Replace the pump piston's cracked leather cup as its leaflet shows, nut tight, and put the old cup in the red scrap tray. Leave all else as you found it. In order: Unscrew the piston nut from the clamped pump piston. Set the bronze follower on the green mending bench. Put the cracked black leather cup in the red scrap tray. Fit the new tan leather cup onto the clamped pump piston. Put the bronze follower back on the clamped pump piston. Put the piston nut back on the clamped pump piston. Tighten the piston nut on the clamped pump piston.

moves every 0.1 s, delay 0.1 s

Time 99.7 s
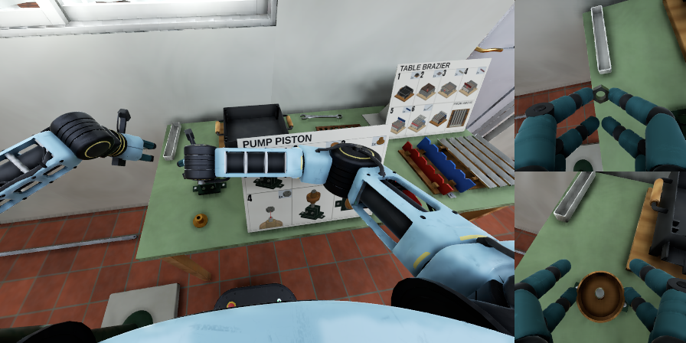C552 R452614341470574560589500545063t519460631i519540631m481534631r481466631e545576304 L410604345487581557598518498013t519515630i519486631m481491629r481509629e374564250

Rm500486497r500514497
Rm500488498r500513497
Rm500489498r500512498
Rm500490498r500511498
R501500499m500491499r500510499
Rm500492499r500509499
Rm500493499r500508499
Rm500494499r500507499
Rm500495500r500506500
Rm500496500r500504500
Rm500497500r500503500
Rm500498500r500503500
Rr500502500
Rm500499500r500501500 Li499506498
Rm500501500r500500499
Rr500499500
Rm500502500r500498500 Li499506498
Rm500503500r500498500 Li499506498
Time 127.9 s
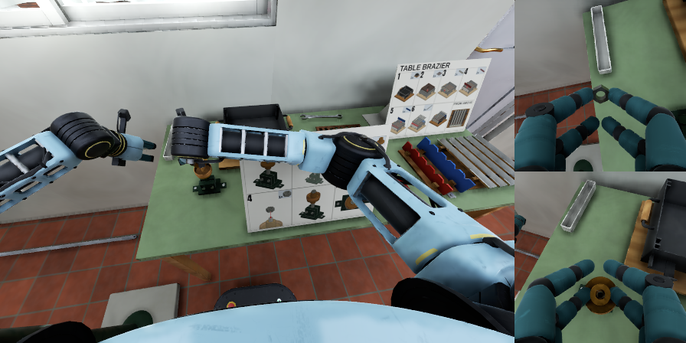C552 R452600341471576558589500545005t519488630i519509629m481517631r481483631e544571305 L410604345487581557598518498013t519515630i519486631m481491629r481509629e374564250

R501513499i500492496m500481492r500519492 Li498506498
R501516499t500501500i500498499m500485494r500515494 Li498506498
R501518499t500494502i500508503m500495498r500505498 Li498506498
R501518499t500494502i500509503m500496499r500504499 Li498506498
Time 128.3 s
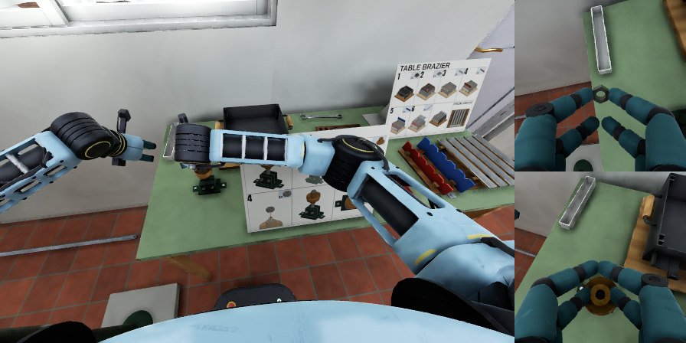C552 R452605341471576559589500545000t519491628i519505627m481517631r481483631e544573305 L410604345487581557598518498013t519515630i519486631m481491629r481509629e374564250

R501516499t500497501i500505502m500493498r500507498 Li498506498
R501513499t500504498i500494497m500485494r500515494 Li498506498
R501509499t500509496i500487494m500480491r500520491 Li498506498
Rt500506498i500491496m500482493r500517493 Li498506498
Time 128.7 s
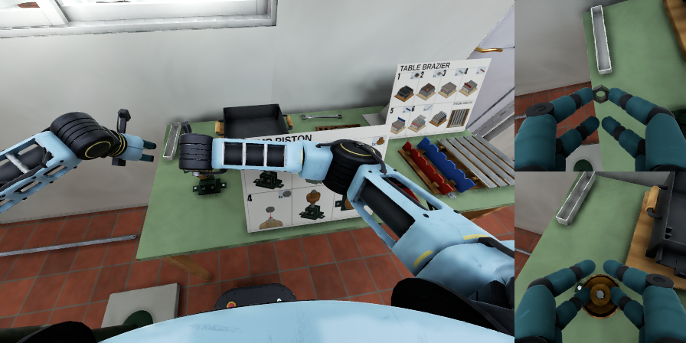C552 R452610341471576559590500545002t519490628i519508628m481517631r481483631e544574304 L410604345487581557598518498013t519515630i519486631m481491629r481509629e374564250

R501503499t500496501i500503501m500492497r500508497 Li498506498
Rt500489503i500514504m500502500r500498500 Li498506498
Rt500487503i500517504m500505500r500495500 Li498506498
Rm500505500r500495500 Li498506498
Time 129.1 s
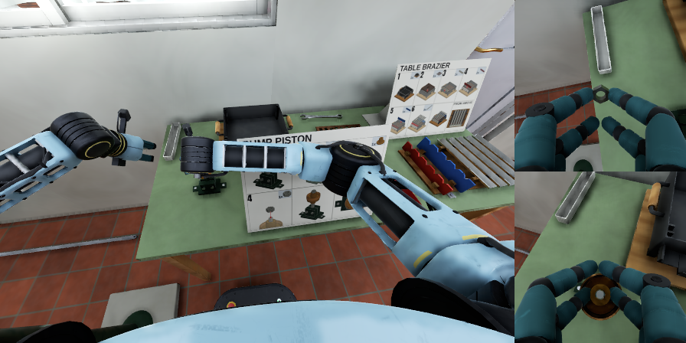C552 R452611341471576559589500545010t519485629i519511628m481518631r481482631e545575304 L410604345487581557598518498013t519515630i519486631m481491629r481509629e374564250

Ri500508502m500504500r500496500 Li498506498
Ri500503501m500502500 Li498506498
Rr500499500 Li498506498
Li498506498
Li498506498
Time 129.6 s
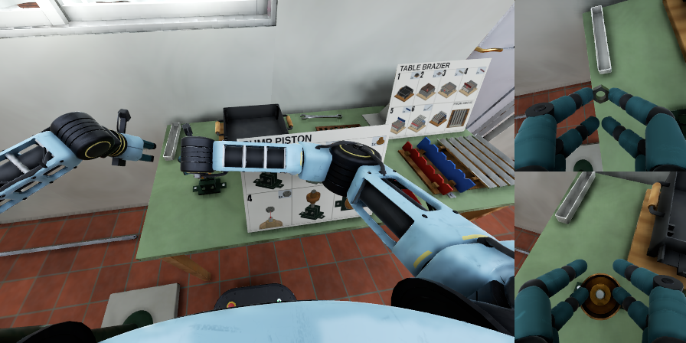C552 R452611341471576558589500545027t519478631i519522631m481522631r481478631e544575304 L410604345487581557598518498013t519515630i519486631m481491629r481509629e374564250

Li498506498
Rr500499501 Li498506498
Li498506498
Li498506498
R501500499 Li498506498
R501497499 Li498506498
R501492499 Li498506498
R501483499 Li498506498
R501473499t500494500i500507500m500506500r500494499e498492502 Li498506498
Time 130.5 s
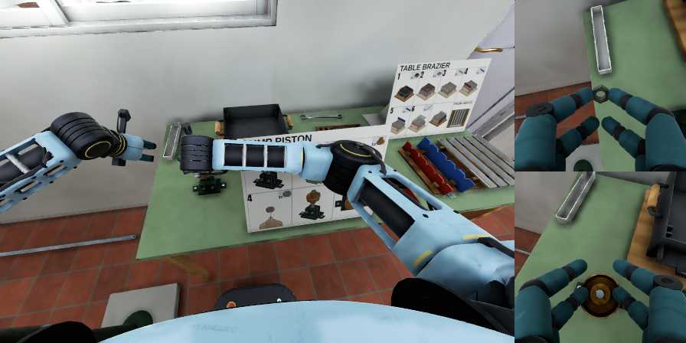C552 R452608341471576558589500545027t519478631i519522631m481522631r481478632e545574305 L410604345487581557598518498013t519515630i519486631m481491629r481509629e374564250

R501461499t500485500i500515500m500515500r500485499 Li498506498
R501451499r500486500 Li498506498
R501442499t500491500 Li498506498
R502437499r500496500 Li498506498
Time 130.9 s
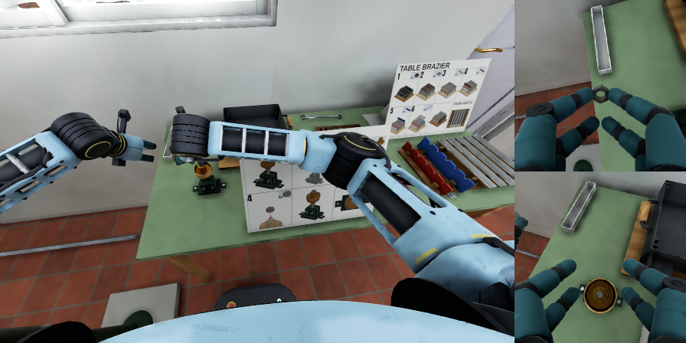C552 R452596341471576558589500545053t519465631i519534631m481534631r481465631e544570306 L410605345487581557598518498013t519515630i519486631m481491629r481509629e374564250

R508435500501500500500i500502500 Li498506498
R515437500501500501500 L502500499i498506498
R526441501502501501500 L507499500497498498500i498506498
R536446502503501501500e523480505 L514498501494495496500i498506498
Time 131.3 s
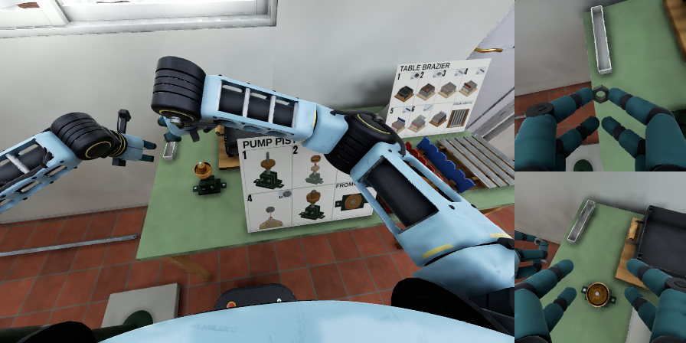C552 R457572341470575559589500545057t519463631i519536631m481537631r481463631e545558308 L410605345487581557598517498013t519515630i519486631m481491629r481509629e374564251

R545453503503502501500e529488504 L527497501488491492500i498506498
R553460505503502501500e537492503 L540496500483486489500i498506498
R559469507503503501500 L554494497478482487500i498506498
R563479508503504501500 L563493492475480486500i498506498
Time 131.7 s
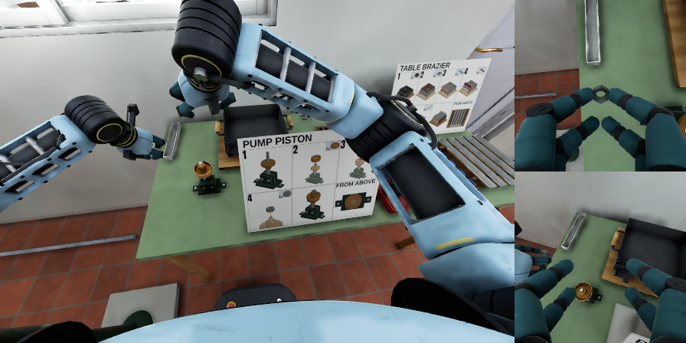C552 R470559342470573562590500543057t519463631i519537631m481537631r481463631e552555309 L419604345489589544599508507013t519515630i519486631m481491629r481509629e378566259

R567488510502505501500 L568493487474479487500i498506498
R568494511502505501500 L567494482475480489500i498506498
R564498511502505500500 L560498480478483492500i498506498
R557500510501505500500 L552502481483486494500i498506498e532502527
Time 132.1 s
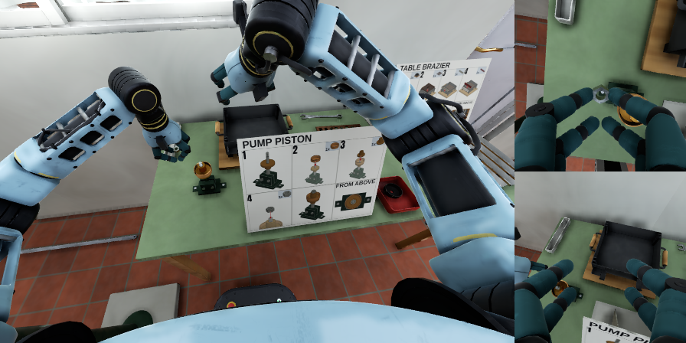C552 R494554346472570566592501539057t519463631i519537631m481537631r481463631e574556306 L442602339497599511595499532013t519515630i519486631m481491629r481509629e394569279

R544501507 L540506485488491496500i498506498e524503518
R530501505500503500500 L529509489493494498500i498506498
R517501502 L518511493i498506498
L510511496499499499500i498506498
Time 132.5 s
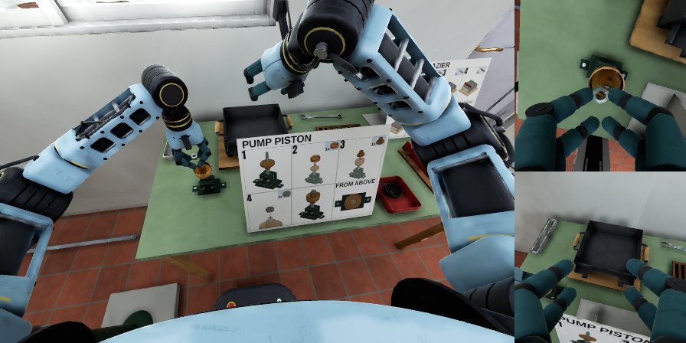C552 R506554348474569567593501536057t519463631i519537631m481537631r481463631e583557303 L454604335499600500592501540013t519515630i519486631m481491629r481509629e401570284

L505509498i498506498
L502506499i498506498
Li498506498
R500500499 Li498506498
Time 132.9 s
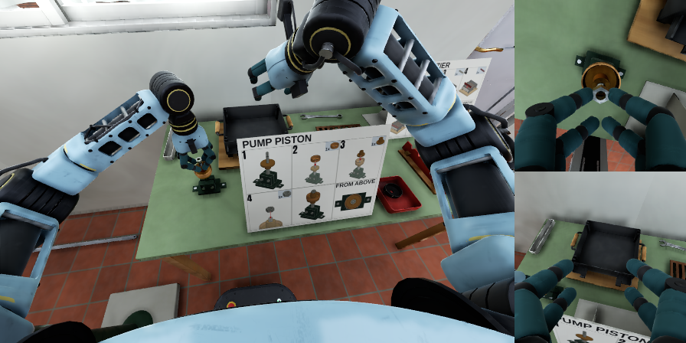C552 R506554349474569567594500535057t519463631i519537631m481537631r481463631e584558302 L455606335500600500592500540013t519515630i519486631m481491629r481509629e401571284

L500501499i498506498
Li498506498
Li498506498
Li498506498
Li498506498
R500501499 Li498506498
Li498506498
Li498506498
Li498506498
Li498506498
Li498506498
Li498506498
Li498506498
L500501498i498506498
Li498506498
L500502498i498506498
L500503499i498506498
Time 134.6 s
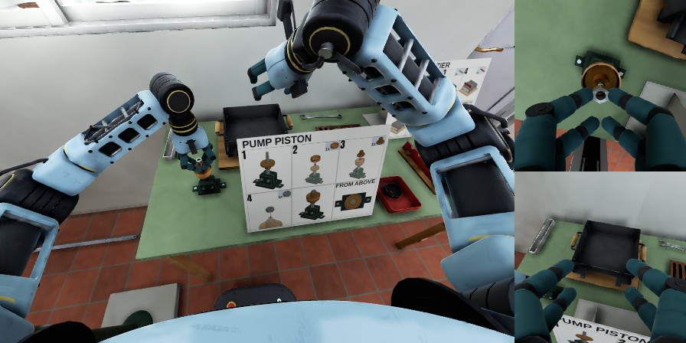C552 R506554349474569567594500535057t519463631i519537631m481537631r481463631e584557303 L455606334500600500592500540013t519515630i519486631m481491629r481509629e401571284

L500504499i498506498
L500505499i498506498
L500505499i498506498
L500505499i498506498
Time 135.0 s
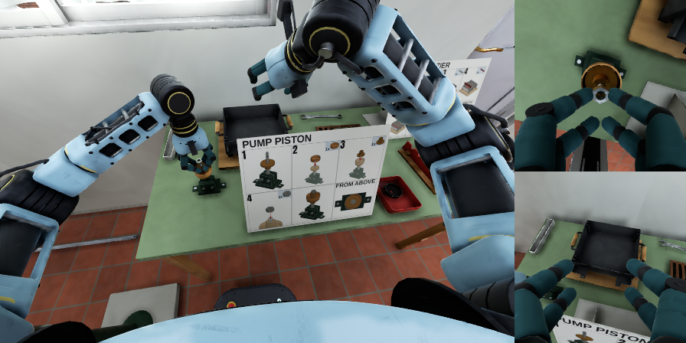C552 R506554349474569567594500535057t519463631i519537631m481537631r481463631e584557303 L455608334500600500592500540013t519515630i519486631m481491629r481509629e401572284

L500505499i498506498
L500504499i498506498
L500503499i498506498
L500502499i498506498
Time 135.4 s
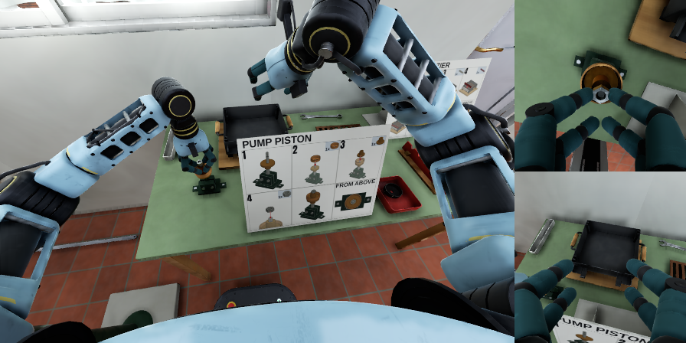C552 R506554349474569567594500535057t519463631i519537631m481537631r481463631e584557303 L455609334500600500592500540013t519515630i519486631m481491629r481509629e401573283

L499501499500505500500i498505498
L498501498500514500500i498505498
L495501498500530500500i498505498
L492501498500549500500i498505498
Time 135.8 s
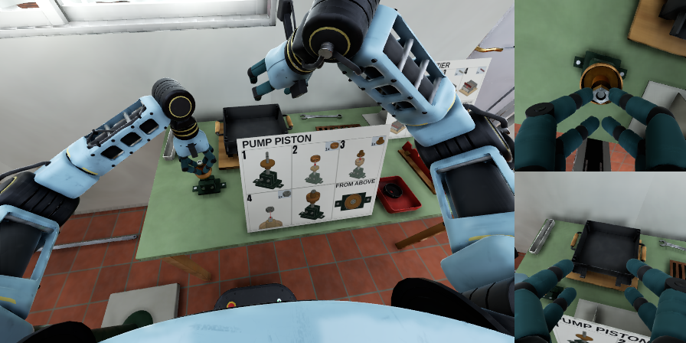C552 R506554349474569567594500535057t519463631i519537631m481537631r481463631e584557303 L455609334500600500595500532013t519515630i519486630m481491629r481509629e400572283

L489501499500563500500i498505498
L488501500500570500500i498505498e491492496
L489501503500573500500i498505499e492490497
L490501505500574500500i498505499e495491499
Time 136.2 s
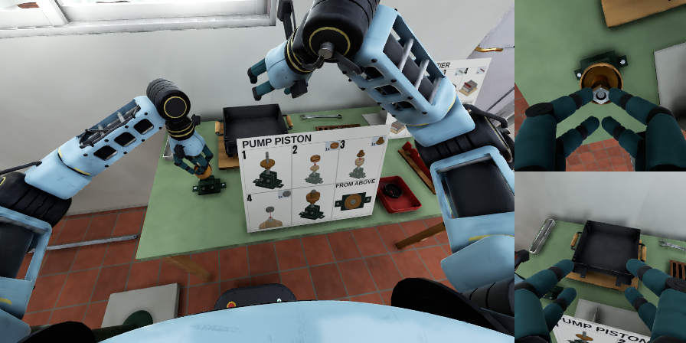C552 R506554349474569567594500535057t519463631i519537631m481537631r481463631e584557303 L451609334500600500593500463013t519515630i519486630m481491629r481509629e398570282

L491501507500574500500i498505499e497492500
L493501509500574500500i498505498e499491502
L495501510500574500500i498506498
L498501510500574500500i498506498
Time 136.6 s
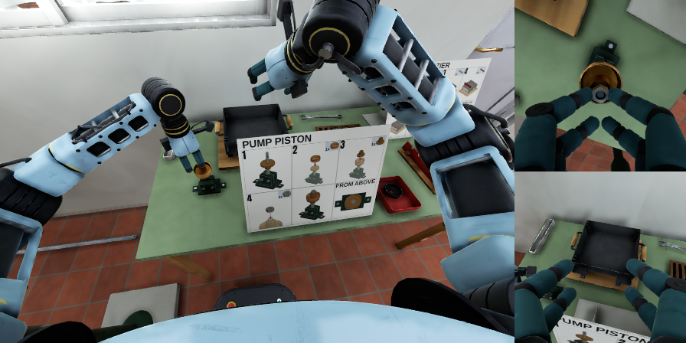C552 R506554349474569567594500535057t519463631i519537631m481537631r481463631e584558303 L449609337500600500534500406013t519515630i519485631m481491629r481509629e397567282

L501500511500574500500i498506498
L503501510500574500500i498506498
L506501509500574500500i498506498
L508501508500574500500i498506498
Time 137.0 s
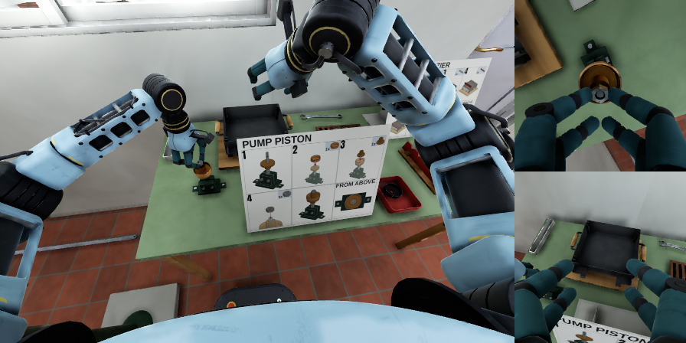C552 R506554349474569567594500535057t519463631i519537631m481537631r481463631e584557302 L449609341500600500452500412013t519515630i519485631m481491629r481509629e399566284

L509500506501574500500i498506498e508493507
L510500504501574500500i498506498e507493506
L511500501501574500500i498506498e506493505
L512501498500574500500i498507498e506494505
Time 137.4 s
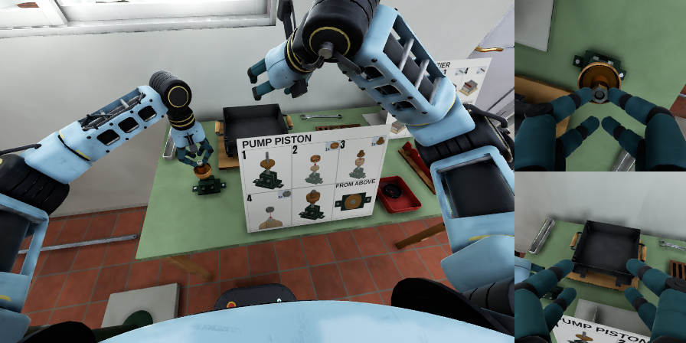C552 R506554349474569567594500535057t519463631i519537631m481537631r481463631e584557302 L452609343500600500402500478014t519514630i519485631m481491629r481509629e402564286

L512501496500574500500i498507498
L511501494500574500500i498507498
R499500499 L509501492500574500500i498507498
L508501490500574500500i498507498
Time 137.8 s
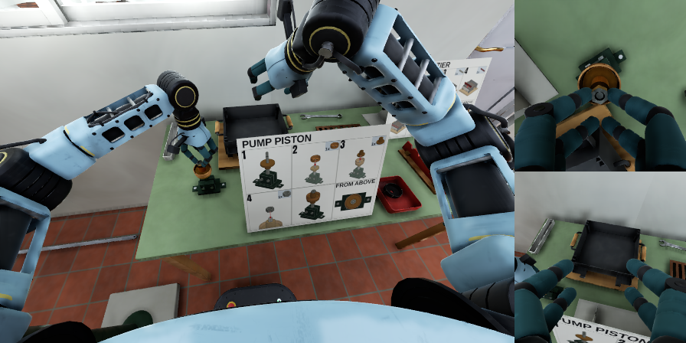C552 R506554349474569567594500535057t519463631i519537631m481537631r481463631e583557302 L456609342500600500419500559014t519514630i519485631m481491629r481509629e403562287

L506501488500574500500i498507498
L503501487500574500500i498507498e494495497
L501501487500574500500i498507498
L498500487500574500500i498507498
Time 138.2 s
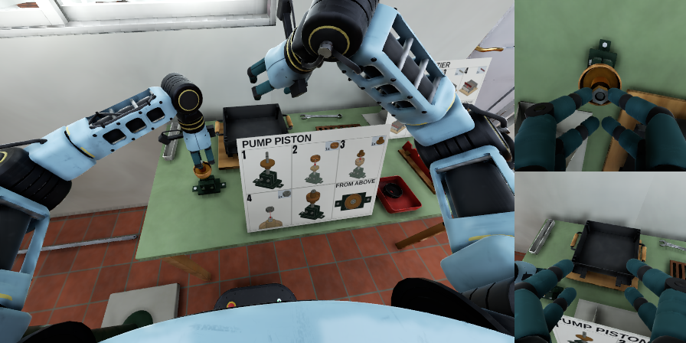C552 R506554349474569567594500535057t519463631i519537631m481537631r481463631e583557303 L458609340500600500480500598013t519515630i519485631m481491629r481509629e403562287

L497501489500565500500t500499500i499503499
L497501491500548500500t500499500i500499500
L497501495500529500500t500502500i500498500m500498500r500502500
Lt500504500i500496500m500495500r500505500
